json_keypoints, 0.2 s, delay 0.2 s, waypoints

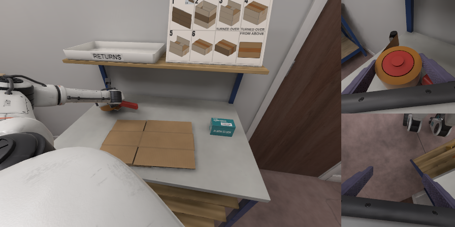R 370 -238 1040, 0 0 -100, 0 100 0, 128. L 327 823 877, 10 86 -50, 99 -11 -1, 107. Base. Head 46 38. Camera 130 63 1309, 55 57 -61, 72 -70 0
{"right": {"points": [370.4, -238.4, 1159.9, 370.2, -312.4, 1039.9, 370.2, -164.4, 1039.9]}, "left": {"points": [315.6, 720.4, 937.4, 390.0, 816.2, 876.6, 264.2, 830.7, 877.5]}, "base": [0.0, 0.0, 0.000], "head": [0.801, 0.661]}

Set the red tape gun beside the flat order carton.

{"right": {"points": [370.1, -238.8, 1159.9, 370.1, -312.8, 1039.9, 370.1, -164.8, 1039.9]}, "left": {"points": [221.7, 712.2, 941.6, 321.4, 777.4, 881.4, 217.9, 831.3, 881.5]}, "head": [0.797, 0.660]}
